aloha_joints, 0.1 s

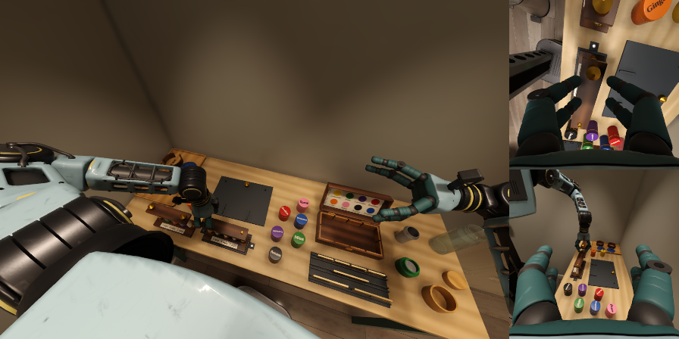R joints 33 38 -23 89 129 -89 9, 446 -112 410, -26 96 -12, 95 28 15, 112, tips 19 -66 131, 19 66 131, -19 66 131, -19 -66 131. L joints -12 85 -26 137 56 -70 -102, 275 304 155, 1 2 -100, 91 41 1, 34, tips 18 25 131, 19 -25 131, -19 -27 131, -19 26 131. Torso joints 912. Base. Camera 120 36 747, 56 30 -78, 47 -88 0
[-0.213, 1.485, -0.451, 2.384, 0.979, -1.214, -1.777, 0.30, 0.018, 0.025, 0.131, 0.019, -0.025, 0.131, -0.019, -0.027, 0.131, -0.019, 0.026, 0.131, 0.575, 0.665, -0.398, 1.556, 2.243, -1.558, 0.149, 1.00, 0.019, -0.066, 0.131, 0.019, 0.066, 0.131, -0.019, 0.066, 0.131, -0.019, -0.066, 0.131, 0.912, 0.000, 0.000, 0.000]

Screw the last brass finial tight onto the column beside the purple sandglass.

[-0.144, 1.431, -0.385, 2.346, 1.074, -1.314, -1.503, 0.30, 0.018, 0.025, 0.131, 0.019, -0.025, 0.132, -0.019, -0.026, 0.131, -0.019, 0.026, 0.131, 0.575, 0.665, -0.398, 1.556, 2.243, -1.558, 0.150, 1.00, 0.019, -0.066, 0.131, 0.019, 0.066, 0.131, -0.019, 0.066, 0.131, -0.019, -0.066, 0.131, 0.912, 0.000, 0.000, 0.000]
